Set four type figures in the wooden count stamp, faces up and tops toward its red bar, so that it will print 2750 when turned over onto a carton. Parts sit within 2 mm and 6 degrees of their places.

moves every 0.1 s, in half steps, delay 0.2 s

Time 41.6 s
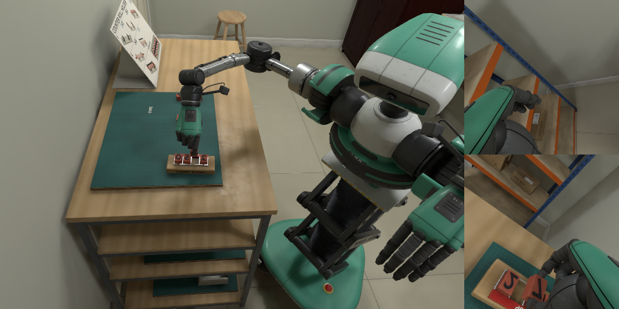C545 R486679432499600500505500400017t515524624i516568625m506545563r490542557l478542551e535639520 L588620322499600500579501561096t515512623i521394624m504394625r487393622l472396602e677617316

R500500500
hold
hold
R500504500502502500500
R500508498
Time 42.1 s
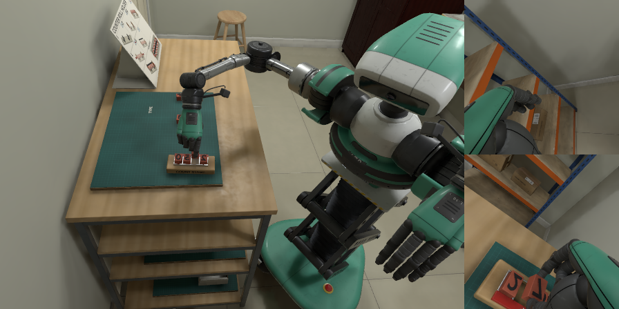C545 R486680432499600499505499400017t515524624i516568625m506545563r490542556l478542551e535639520 L588620322499600500579501561096t515512623i521394624m504394625r487393622l472396602e677617316

R501512496504504501500
R500512498
R500512500
R500512502
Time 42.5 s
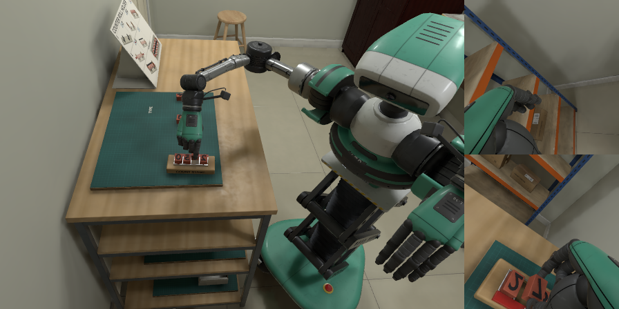C545 R486682431499600501503501400017t515524624i516568625m506545563r490542556l478542551e535640520 L588620322499600500579501561096t515512623i521394624m504394625r487393622l472396602e677617316

R500512500
R500512500
R500510500
R500512500
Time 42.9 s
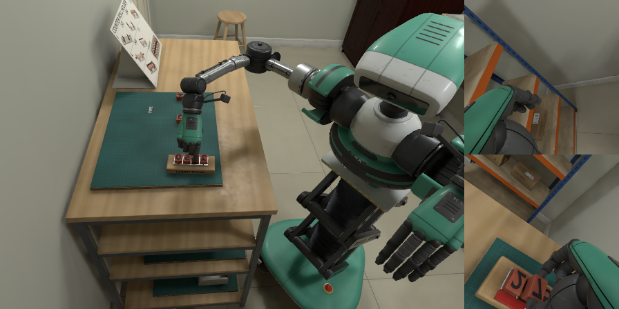C545 R486684431499600501503501400017t515524624i516568625m506545563r490542556l478542551e535640520 L588620322499600500579501561096t515512623i521394624m504394625r487393622l472396602e677617316

R500512500t502511497
R502512500
R502512500
R500512500
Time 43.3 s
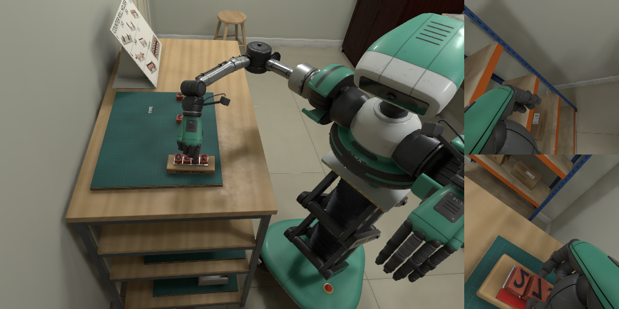C545 R486687431499600501503501400017t516524624i516568625m506545563r490542556l478542551e535640520 L588620322499600500579501561096t515512623i521394624m504394625r487393622l472396602e677617316

hold
hold
R500502500t501509498i501492498
R500504500t500503500i500497500
Rt500499500i500501500
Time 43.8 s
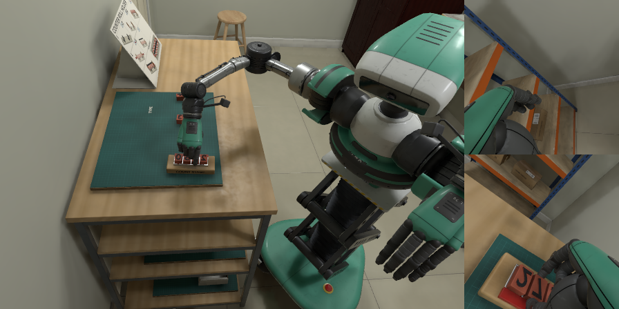C545 R486688431499600501503501400019t516522624i515568625m506545563r490542556l478542551e535640520 L588620322499600500579501561096t515512623i521394624m504394625r487393622l472396602e677617316

R500502500t500499500
R500500500t500498500i500502500
R500496500t500497500i500502500
R500488500t500494500i500507500m500500502r500499501l500499501
R500478500i500507500m500499506r500497503l500498504
R502456500r500498506l500499503
R505434503t500499500m500500506l501499505
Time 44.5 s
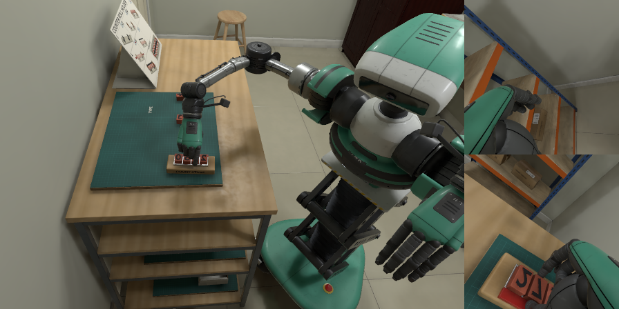C545 R486687431499600501503501400025t516518624i515573625m506544564r490542557l478541552e535640520 L588620322499600500579501561096t515512623i521394624m504394625r487393622l472396602e677617316

R519410513t500495500i500506500m500500506
R533400525r500500502l501499504
R540412531m500500503r500500502
R538434530r500500502
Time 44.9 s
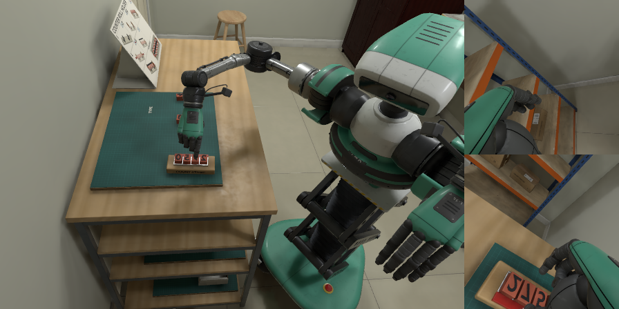C545 R488673433499600501503501400032t516514624i515579625m506544572r490540562l478540557e536638522 L588620322499600500579501561096t515512623i521394624m504394625r487393622l472396602e677617316

R530458522m500500501r500500502l500500501
R521474516r500500502
R511486507
R503494503
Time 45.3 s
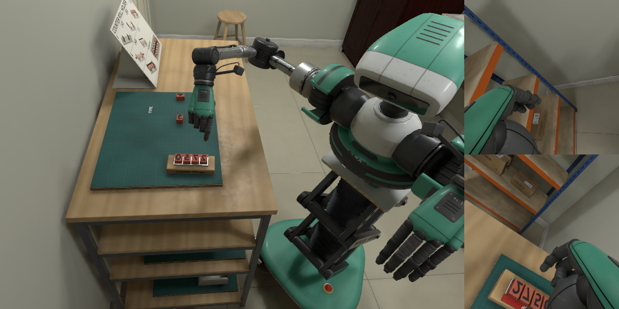C545 R495661438498600501503501400036t516512624i515582625m506544574r490540565l478539559e540638525 L588620322499600500579501561096t515512623i521394624m504394625r487393622l472396602e677617316

hold
Rt499500500
hold
hold
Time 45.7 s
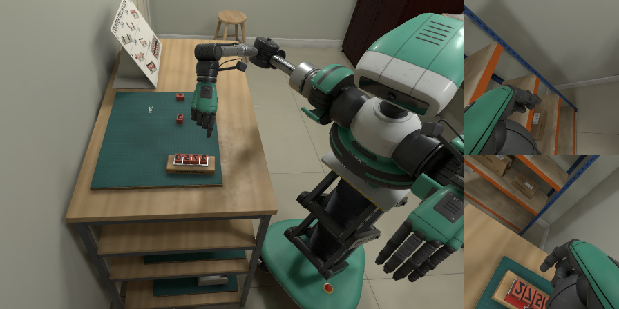C545 R496660439499600502503502400036t516511624i515582625m506544574r490540566l478539559e540637526 L588620322499600500579501561096t515512623i521394624m504394625r487393622l472396602e677617316

hold
hold
hold
hold
